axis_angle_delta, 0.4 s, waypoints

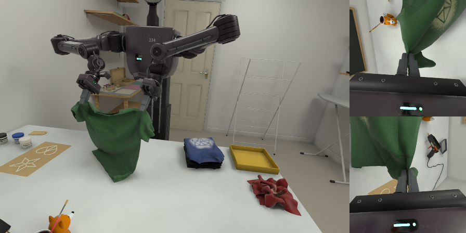R 447 -175 298, 64 8 -76, 77 -3 64, 3. L 446 122 310, 64 -7 -76, -77 -3 -64, 3. Base. Camera 1106 424 548, -91 -22 -34, -26 96 7

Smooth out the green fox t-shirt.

right position: 5.1 -0.1 5.1; rotation: 0.08 -1.00 0.01 5.0; gripper: 0.4
left position: 5.1 0.1 5.1; rotation: -0.02 -1.00 0.00 5.0; gripper: 0.0
base: 0.0 0.0 0.0
